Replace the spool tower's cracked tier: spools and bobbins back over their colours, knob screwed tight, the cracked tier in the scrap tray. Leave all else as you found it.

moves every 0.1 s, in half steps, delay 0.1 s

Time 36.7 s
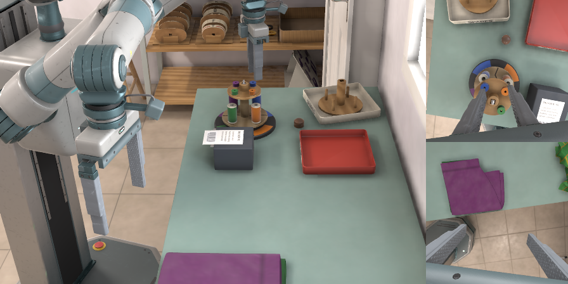C532 R451670468500600500465500406128e451609552 L517715682500600500523500403046e482654759

L459500504501544502500
L465500504501534502500
L477500502501520502500
L487500500500510500500
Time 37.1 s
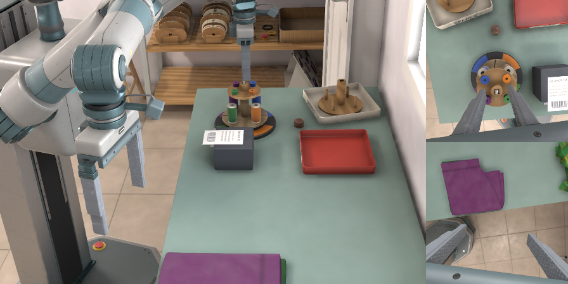C532 R451670468500600500465500406128e451609552 L511715683500600500498500400046e480655762

hold
hold
hold
L497514499
L497530499
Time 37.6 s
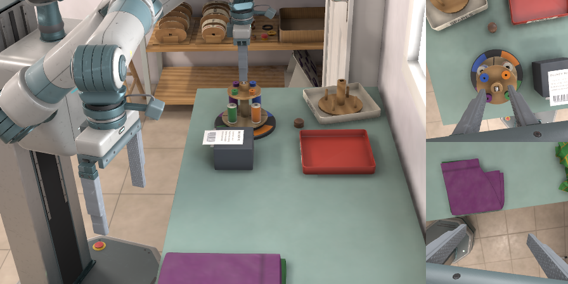C532 R451670468500600500465500406128e451609552 L509716683500600500493500400046e479656762

L497544499
L497544499
L497538499
L497530499
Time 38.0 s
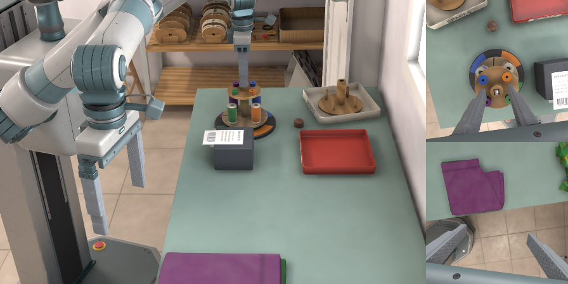C532 R451670468500600500465500406128e451609552 L509721683500600500493500400046e480658762

L497518499
L497508499
hold
L497498499500502500460
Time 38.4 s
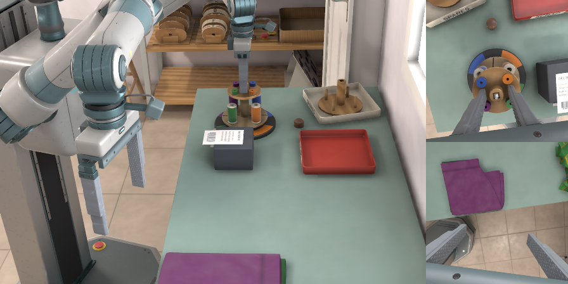C532 R451670468500600500465500406128e451609552 L509726683500600500493500400046e480660763

L497498499500502500460
L497498499500500500462
hold
hold
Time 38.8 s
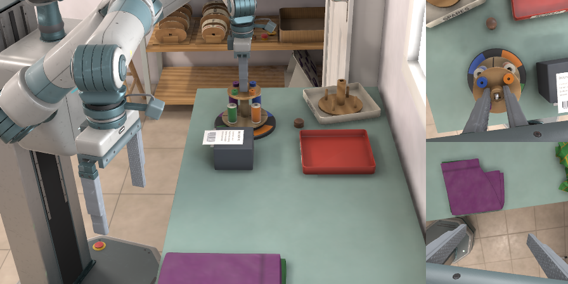C532 R451670468500600500465500406128e451609552 L509726683500600500493500400027e480660763

hold
L497476499
L497454499e500478494
L500422500e498470494
L502406506e495462493
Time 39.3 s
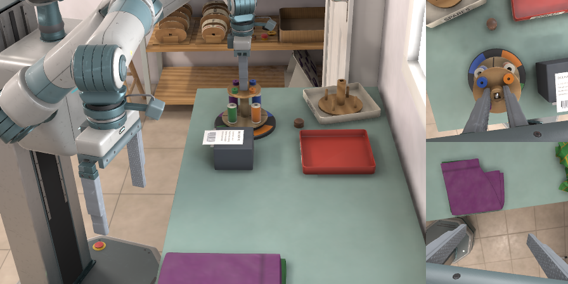C532 R451670468500600500465500406128e451609552 L509723683500600500493500400027e480659763

L515416524
L530440549
L549478578
L563510596
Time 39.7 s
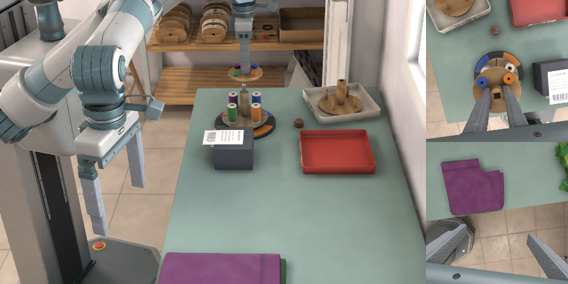C532 R451670467500600500465500406128e451609552 L512710686500600500493500400027e477655763

L566548601
L563576598
L557600588
L550612580
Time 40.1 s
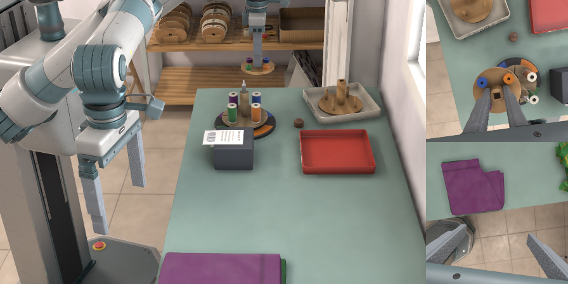C532 R451670468500600500465500406128e451609552 L522715702499600499493499400027e472663769

L545622571
L541624566
L534610554e490524508
L526590542e495514504
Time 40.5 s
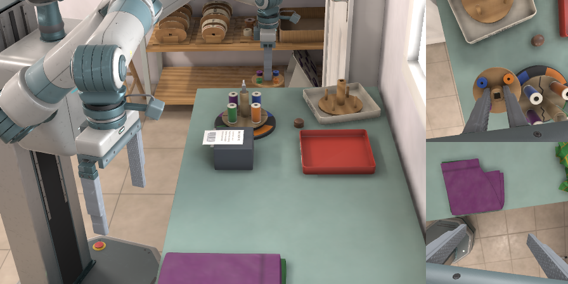C532 R451670468500600500465500406128e451609552 L530734714499600499493499400027e469670772

L515556524
L507526512
hold
hold
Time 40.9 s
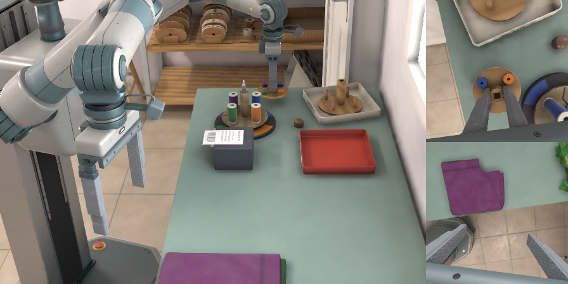C532 R451670468500600500465500406128e451609552 L534746719499600500493500400027e468672773

hold
L497514499
L497528499
L497538499
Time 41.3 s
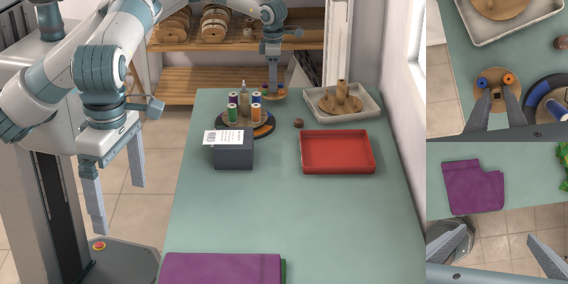C532 R451670468500600500465500406128e451609552 L534748720500600500493500400027e468672773

L497538499
L497532499
L496524499
L497514499
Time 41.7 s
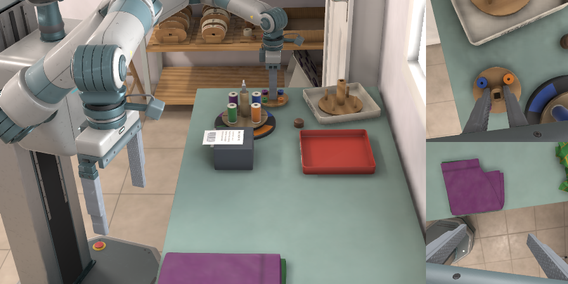C532 R451670468500600500465500406128e451609552 L534753720499600500493500400027e468673772

hold
hold
hold
L497500499502500499519
hold
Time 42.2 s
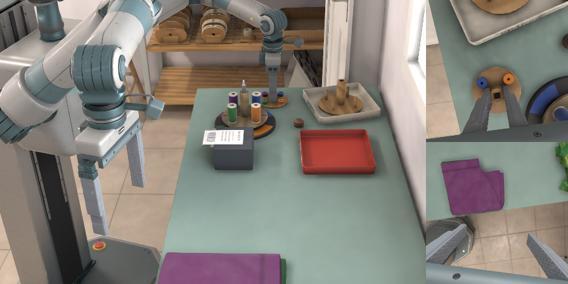C532 R451670468500600500465500406128e451609552 L534755719500600500493500400027e469674772

hold
hold
L498492501
L498474501
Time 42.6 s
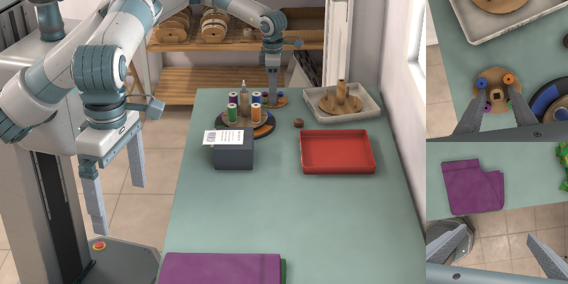C532 R451670468500600500465500406128e451609552 L534756719500600500493500400046e469674772

L497450497
L488420485
L478400470
L466390453
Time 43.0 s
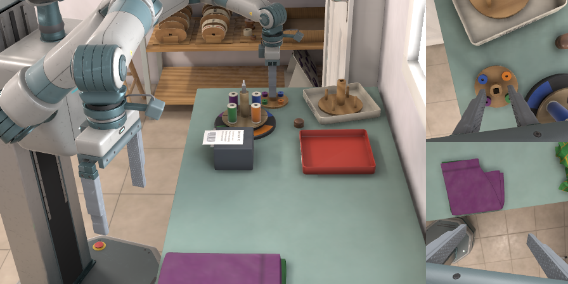C532 R451670468500600500465500406128e451609552 L533748719500600500493500400046e468673773

L457390439e513466489
L451392430
L447394425
L444402420
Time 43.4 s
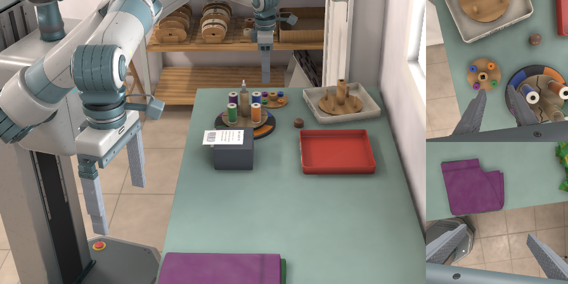C532 R451670468500600500465500406128e451609552 L527730709501600500493501400046e469669772

L438414412
L433436403
L429456398e543452459
L435476409e538456463
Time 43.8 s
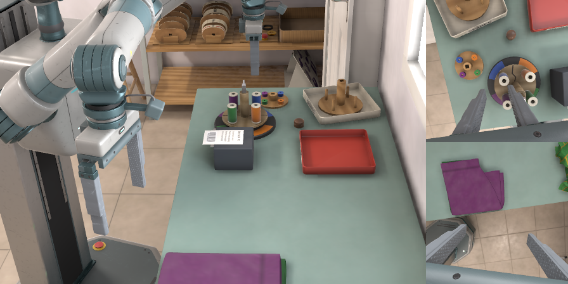C532 R451670468500600500465500406128e451609552 L517717695501600501493501400046e474662768

L448490427e531464468
L467498455
L481500477
L490500491498500501500
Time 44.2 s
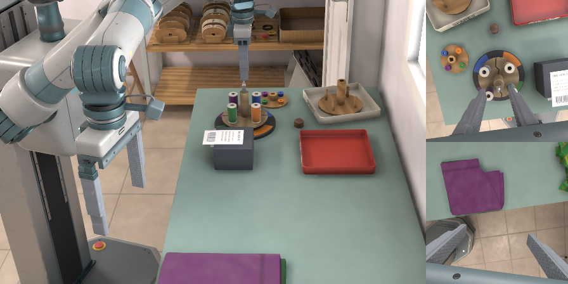C532 R451670468500600500465500406128e451609552 L510715684500600501493501400046e479656762

L497498497
L497498499
hold
L497510499
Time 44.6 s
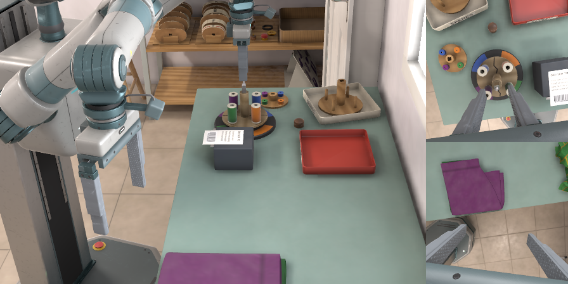C532 R451670468500600500465500406128e451609552 L509715683500600500493500400046e479656762

L497532499
L497560499
L497584499
L497592499
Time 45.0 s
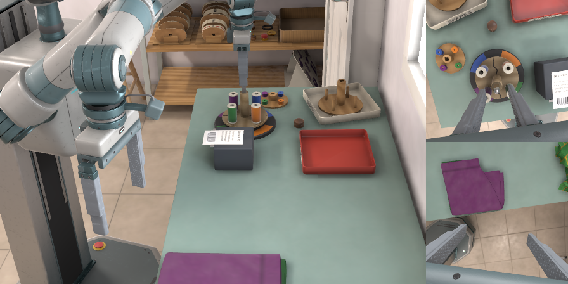C532 R451670468500600500465500406128e451609552 L509721683500600500493500400046e479657762

L498586501e505526502
L498570501e504518501
L497552499
L497532499
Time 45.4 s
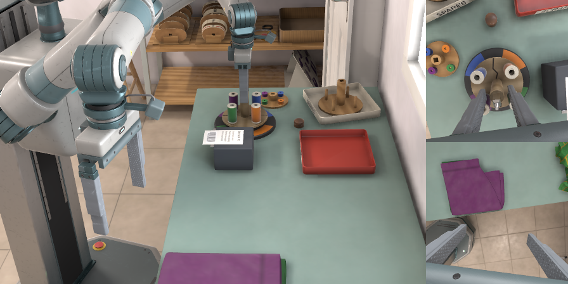C532 R451670468500600500465500406128e451609552 L509734683500600500493500400046e480662762

L497516499
hold
hold
L497498499500500500460
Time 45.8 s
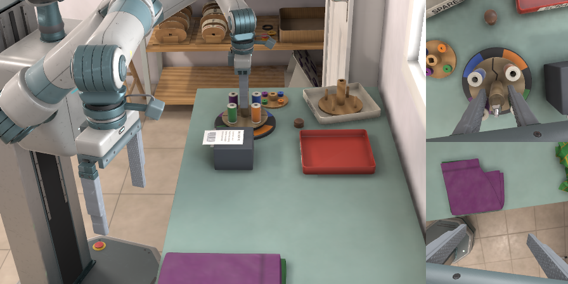C532 R451670468500600500465500406128e451609552 L509739683500600500493500400046e481663762

L497498499500500500460
L497498499500500500472
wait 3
L497480499
L499458498
